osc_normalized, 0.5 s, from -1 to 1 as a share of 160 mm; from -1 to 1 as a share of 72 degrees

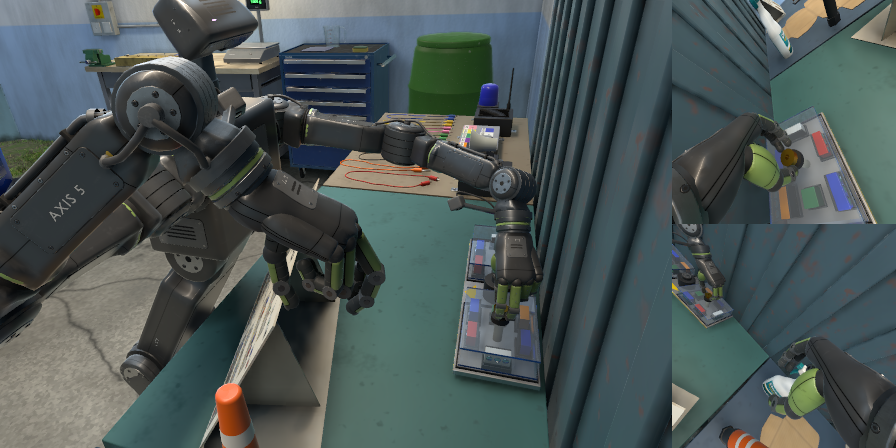R 403 -419 382, 0 0 -100, 97 26 0, 46, tips 15 16 124, 24 77 126, 6 77 125, -10 40 66, -21 39 59. L 596 -21 101, 0 0 -100, -19 98 0, 29, tips 16 -24 124, 24 -68 125, 6 -67 126, -10 -43 56, -22 -42 51. Base. Camera 543 -759 660, -30 83 -48, 95 31 -5

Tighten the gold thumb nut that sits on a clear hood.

[0.000, -0.003, -0.001, 0.000, 0.000, 0.000, 0.04, 0.000, 0.000, 0.000, 0.000, 0.000, 0.000, 0.000, 0.000, 0.000, 0.000, 0.000, 0.000, 0.000, 0.000, 0.000, -0.002, 0.003, -0.001, 0.000, 0.001, 0.549, 0.32, 0.000, 0.000, 0.000, 0.000, -0.006, 0.000, 0.000, -0.018, 0.000, 0.001, 0.007, 0.032, 0.001, 0.017, 0.039, 0.000, 0.000, 0.000]
